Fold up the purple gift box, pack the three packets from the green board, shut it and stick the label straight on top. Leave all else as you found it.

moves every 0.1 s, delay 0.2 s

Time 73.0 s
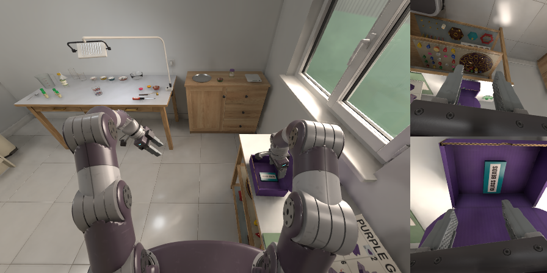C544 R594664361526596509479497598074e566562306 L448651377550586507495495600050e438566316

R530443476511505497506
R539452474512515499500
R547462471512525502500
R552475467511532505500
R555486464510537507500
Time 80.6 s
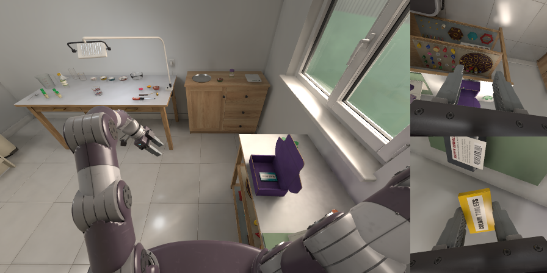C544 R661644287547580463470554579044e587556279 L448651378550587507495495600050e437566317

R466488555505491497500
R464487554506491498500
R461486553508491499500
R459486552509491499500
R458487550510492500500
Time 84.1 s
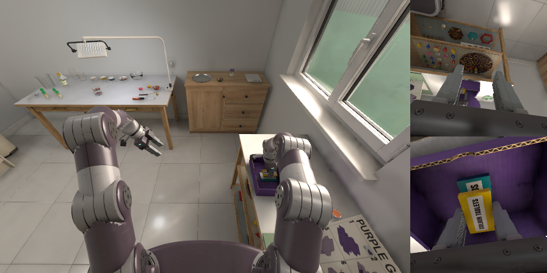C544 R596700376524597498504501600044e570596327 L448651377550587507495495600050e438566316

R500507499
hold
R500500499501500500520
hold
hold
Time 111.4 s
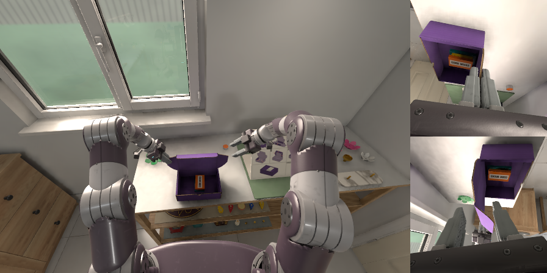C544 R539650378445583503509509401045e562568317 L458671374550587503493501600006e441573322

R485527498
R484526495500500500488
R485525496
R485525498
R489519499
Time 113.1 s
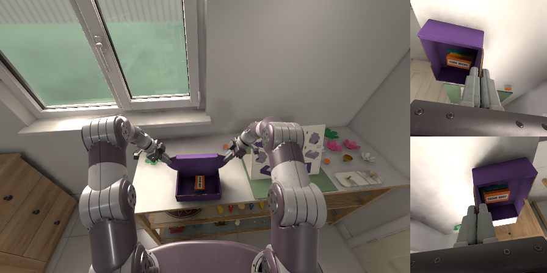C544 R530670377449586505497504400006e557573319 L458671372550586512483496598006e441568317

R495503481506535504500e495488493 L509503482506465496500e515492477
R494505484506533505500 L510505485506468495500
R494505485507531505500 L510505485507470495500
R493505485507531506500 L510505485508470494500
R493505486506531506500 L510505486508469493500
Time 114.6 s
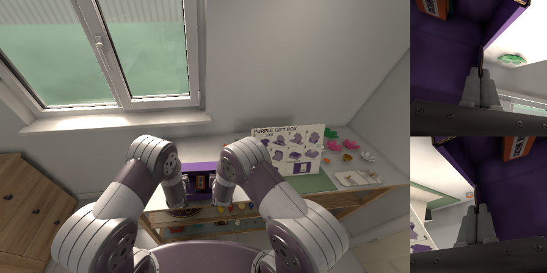C544 R519677363503550586401492508006e523580305 L470677360485550585403508477006e478579307

R500515508521496499500 L499518508520504504500
R500515508520496499500 L498517508519504504500
R499509504513497499500 L499512505512502503500
R500503500505499499524 L500505500505501501500
R500498495
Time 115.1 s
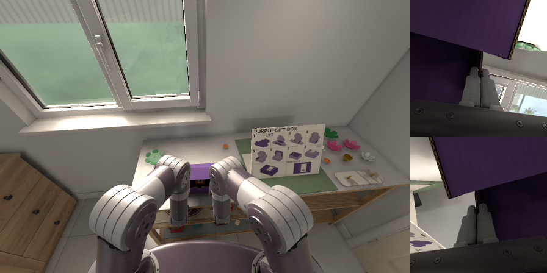C544 R519685366498519598400492500006e520606311 L469685363487518597401508485006e480606312

R501498490500499499500
R501497488501498498500
R501496486501498498500
R503495480499497496500 Le496499493
R506493477498495494500
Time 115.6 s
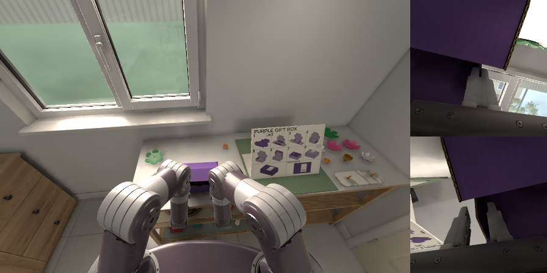C544 R520684363497517598400494498030e519606309 L470685363487517598401508486002e480607313

R513491485497490489500
R520490495496486486500
R524489500496485484500
R524488500496484484510
R516484501495484485500
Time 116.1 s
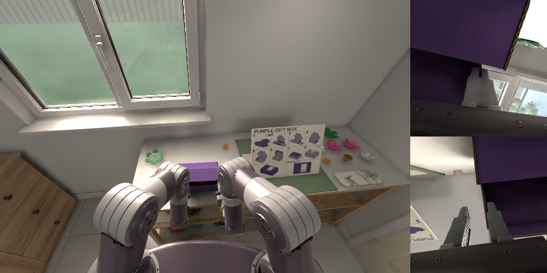C544 R527681356484525595403512480030e535598313 L470685363488517598401508486002e480607311

R508478502493483486500
R504475503492483486500
R503475503492483486520
R498476504491482487500
R493477506490481488500
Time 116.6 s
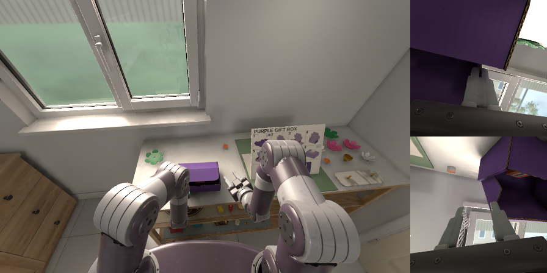C544 R533669357464545582423535447060e555574308 L469685363488517598401508486002e479607311

R490477506489480488500
R489477505489480488504
R483483506489481489500
R475491507488481491500
R471496507487481492500e488495512
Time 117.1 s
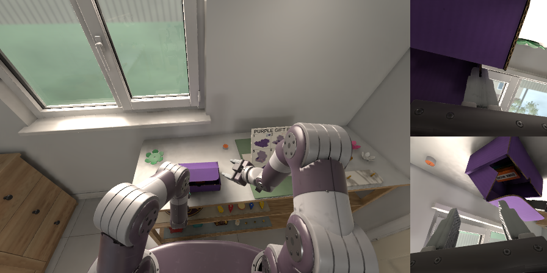C544 R527658360451568555457535417064e554556299 L469685363487517598401508486002e479607311

R471497505486480493507e487501515
R465502503482481495500
R459509500476483497500
R456512500473484498500
R457511499473485498510
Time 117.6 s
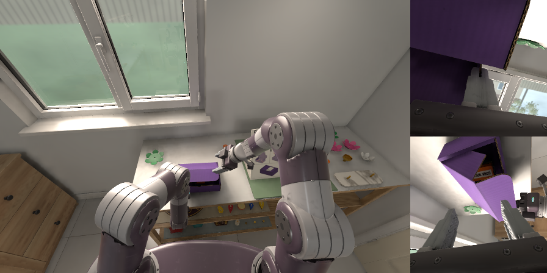C544 R511658364448583517489513401071e545559311 L469686363487517598401508486002e479608311

R461511496480490499500
R465511494488496500500
R466510493492500501500
R468510493493501501500
R480513493492501501500
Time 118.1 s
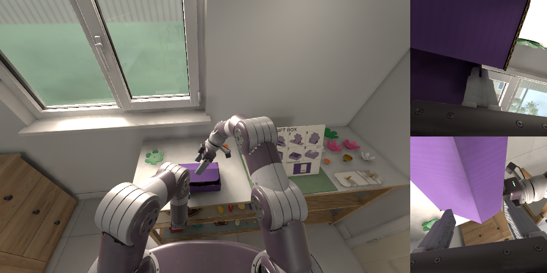C544 R487666362451584475507475403081e532576323 L470686363488517598401508486002e480608311

R493515494492501502503
R500510496495501502500
hold
hold
hold
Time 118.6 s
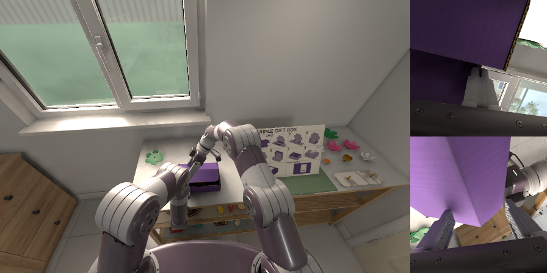C544 R482671360449580467507466406084e530583327 L470687362488517598401508486002e480609311

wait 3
L500499500
L499498500
hold
hold
R501503496498500499500 L499498498500500500528
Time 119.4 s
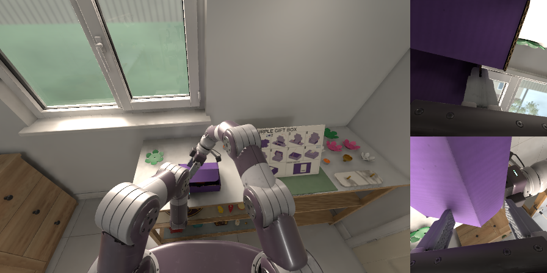C544 R482671360449580468507467406084e530583327 L469686363488517598401508486002e479608311

L500497495500501501500
L500497489499501502500
L500497484499501502500
L500495479499503504500
L495493478499505506500
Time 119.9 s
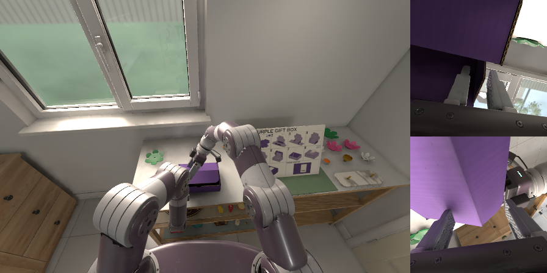C544 R482672360450580467507465406084e529584327 L469685357489518598401504488030e480607310

L477492488499506507500
L458493502498507508500
L455495516494513513500
L462496524490519519500
L473497527487524522500
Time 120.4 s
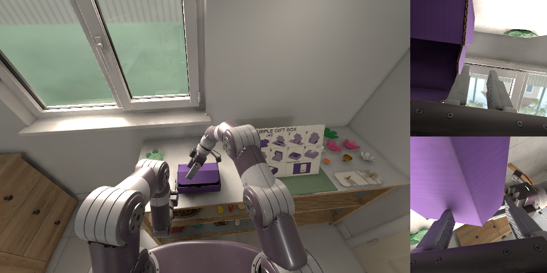C544 R482672360450580467507465407084e530584327 L454682358503525597401485507030e455602313

L481500527484526519470
L490503522477517501500
L497504516469504481500
L501504513466498473500
L501503513465497472500
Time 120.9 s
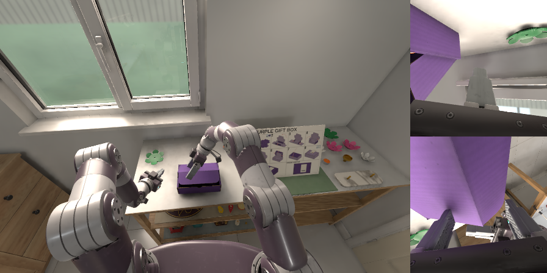C544 R482672360450580467507465407084e530584327 L447683370529556578409491541000e435583311

L501502513465497472500
L502503513467497474500
L507508521473498482500
L513513530480500490500
L522516533484501493500
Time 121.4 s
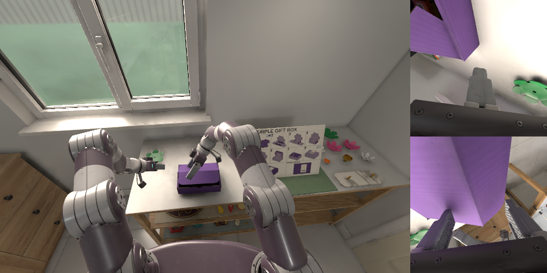C544 R483672360450580467506465407084e530584327 L448687379557571540418554522000e429586323

L529517530485501493500
L536517523486501493500
L541517517486501494500
L545516511486501494500
R501500499501500500497 L546515504486501493500
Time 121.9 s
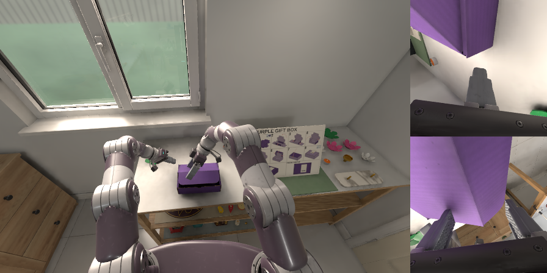C544 R482672359450580467507465407084e530583326 L463697394567572517426567505000e437608334

R500505498509500500500 L535511494491500495500
R500510497519499500494 L521506486
R500512496524499500500 L509500488
R500511498525500500491
R500510502526500502500 L502499498
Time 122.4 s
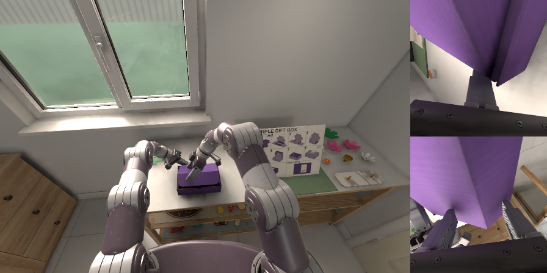C544 R482675359450585486508488401075e529577321 L477702392571570507430572496000e444616337

R501509506527500503486
R501509507527500504500
R502508507526500504500
R502504506518500502500
R502502503508500501496
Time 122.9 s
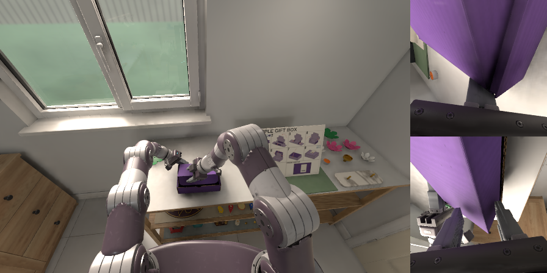C544 R482681361444579527507536407053e529576313 L477702392572569506431572496000e444616337

R501505499504500501500
R500510495504500501500
R500511493499500500500
R500510492491500498520
R499507489485500497500
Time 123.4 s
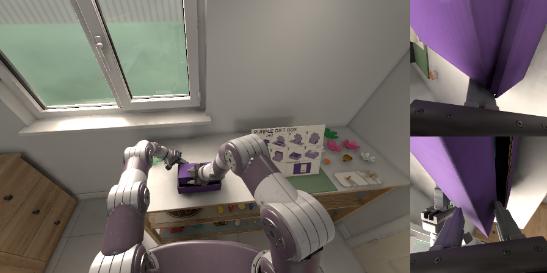C544 R482684360444576533506543410050e529579311 L477702392572569507431572496000e444616337

R499505485481500497522
R501505486480500497500
R502508487480500497500
R501509491482500497500
R501508495485500498495
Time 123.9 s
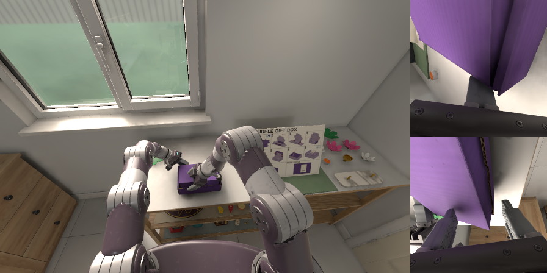C544 R482688354449586505507510401074e527578319 L478702392572570507431572496000e444616337

R501507497488500499500 L500499499
R501507498490500500500
R501505498493500500500
hold
hold
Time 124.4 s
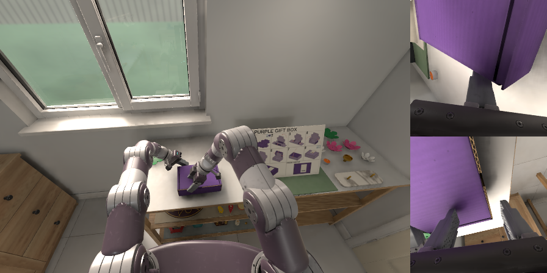C544 R483691354450586490507493401069e526583324 L477702392572569507431572496000e444616337

hold
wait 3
L501499498
hold
hold
L501499499
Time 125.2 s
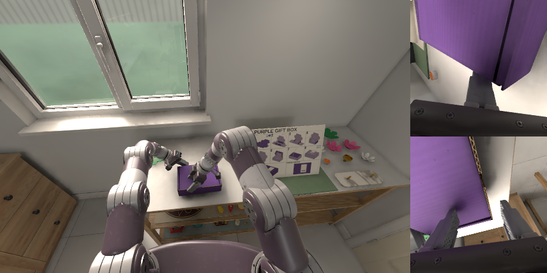C544 R483691354450586490507492401069e526583324 L477703391572569507431572496000e444616337

hold
R501500498 L499498499
R501496498 L488492500
R503488498 L475483500
R514473496 L468475499502499500500
R526463493 L467470497504498499500
R522473493 L468468494505498499500
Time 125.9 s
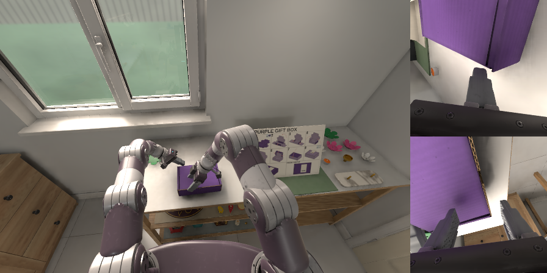C544 R485685353450586490507492401069e529578322 L468696391572569508431572496000e439611335

R509489497 L469468491506498500500
L471468488505498500500
L471469485506499499500
R501500499 L461472488515503502500
L449477493524507505536
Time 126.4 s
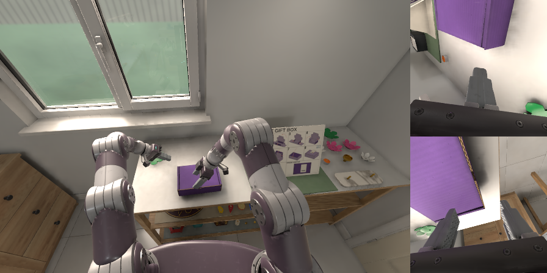C544 R490678352450586489507492401069e533572319 L451679387572567519432573502000e428594328

L441479495529509508500
L438479496531508511500
L438479495531507513500
L439479495531506515500
L439478495531505518500
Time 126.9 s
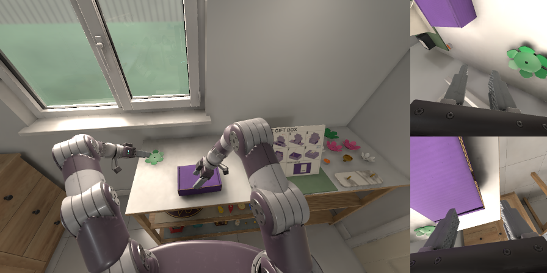C544 R491679352450586489507492401069e533573320 L418668384566561544425548546036e413587316

L439477494530503521500
L440478493528502523500
L443478493526501523500
R501499499 L464486495516500515500
L488494498506500506500
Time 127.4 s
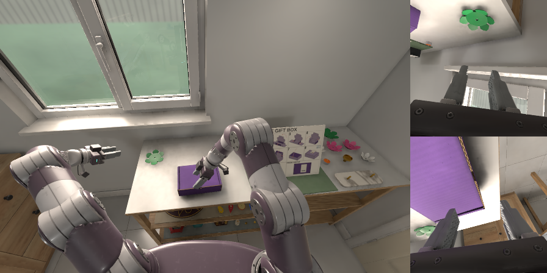C544 R491679353450586489507492401069e533573320 L385656381547552572422486561036e401586303

hold
L502499500
hold
hold
hold
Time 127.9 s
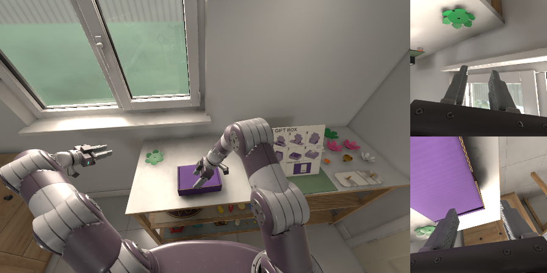C544 R491679353450586489507492401069e533573320 L381655380544550574423479560036e400586302

R501499498
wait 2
R501499499
hold
B500500498
B501499492
B503497484
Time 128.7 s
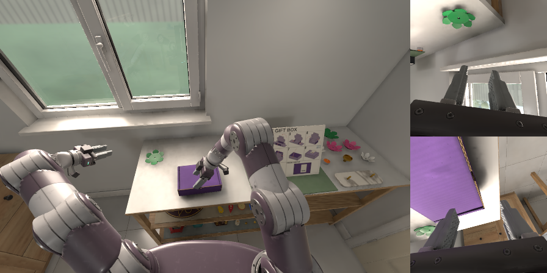C544 R491678352450586489507492401069e533572320 L381655381544550574423479560036e400586302

B506496474
B507495465
B508493456
B510491449
B511491442
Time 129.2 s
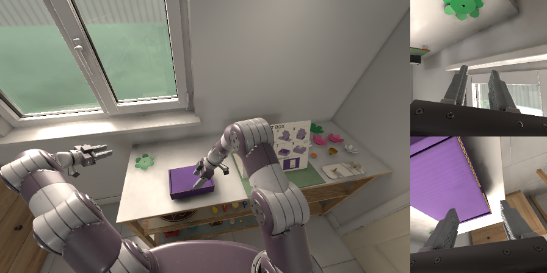C544 R491678352451586489507492401069e532573320 L382655381544550574423479560036e399586300

B512490436
R501499499 B513489430
B514488427
B514487423
B514487421
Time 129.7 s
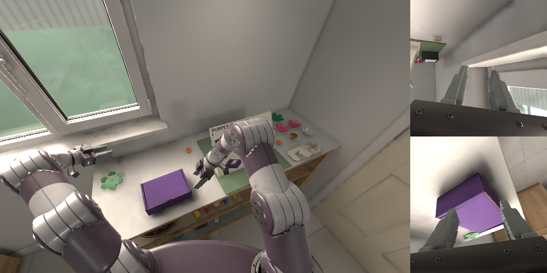C544 R491678352450586489507492401069e534572320 L382655381544550574423479560036e401586302

L502498498 B515487420
B515487421
B514487422
B514488424
B513488427
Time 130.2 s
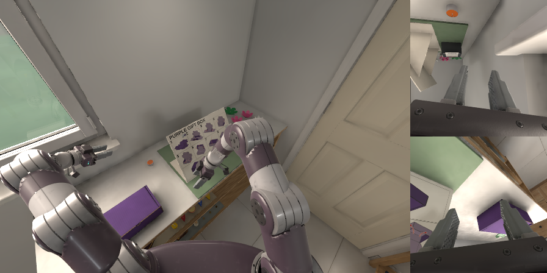C544 R491678352450586489507492401069e530572319 L382655380544550574423479560036e398586298

B512489432
B512490438
B511491444
B509492451
B507494459
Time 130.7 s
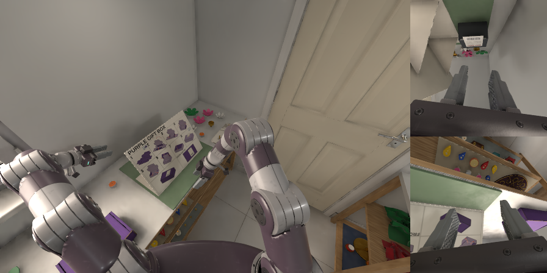C544 R491678352450586489507492401069e533572319 L381655380544550574423479560036e400586302

B506495468
B505497477
B503498486
hold
hold
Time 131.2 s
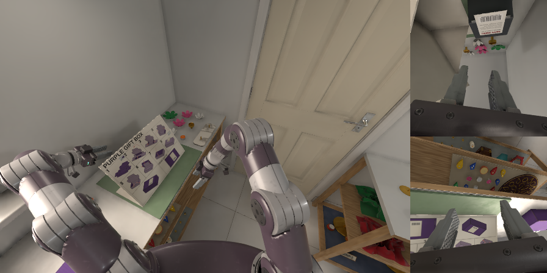C544 R491678352450586489507492401069e533572319 L381655380544550574423479560036e400586302

L501500498502501502500 B500500500
L498508500509506511500
L495516502517512520500
L494521503521514525500
L494522503521513527500
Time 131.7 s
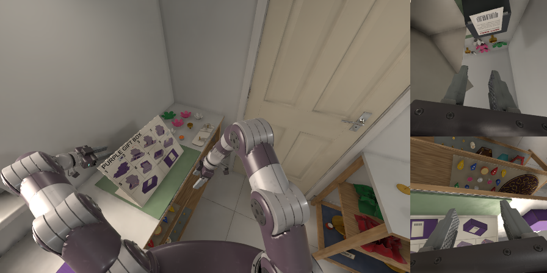C544 R491678352450586489507492401069e533572320 L380659381544547576434459563036e399590303

L494522503521512528500
L494521502521512529500
L493518500521511530500
L493516500520510530500
L498524507516508525500
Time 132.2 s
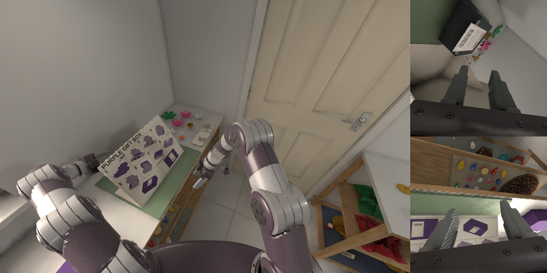C544 R491678352450586489507492401069e533572320 L376672383540537584490411544036e395604303

L503531514511506518500
L504522511506503510500
hold
hold
hold
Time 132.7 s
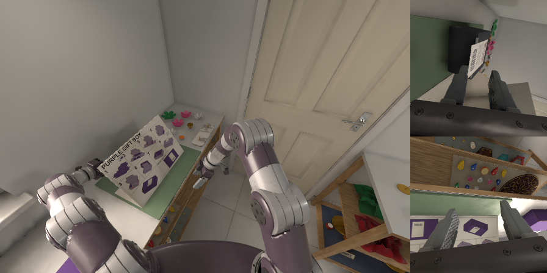C544 R491678352450586489507492401069e533572319 L376682387538534586514406531036e396617305

hold
hold
L509508513
L516515525500500500496
L515515525
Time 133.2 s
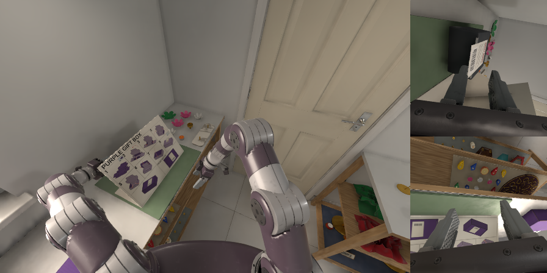C544 R491678353450586489507492401069e533572320 L378685391538534586514406531035e396619307

L510511518
L506505509
L503499502501499500468
L501497499
hold
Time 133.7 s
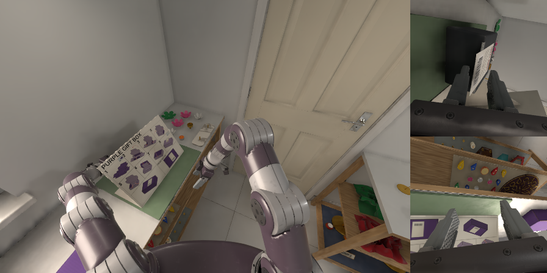C544 R491678352450586489507492401069e533572319 L381689398538534586514406531003e400627310

hold
hold
hold
L501492499
L502483500499500501500
L503470502
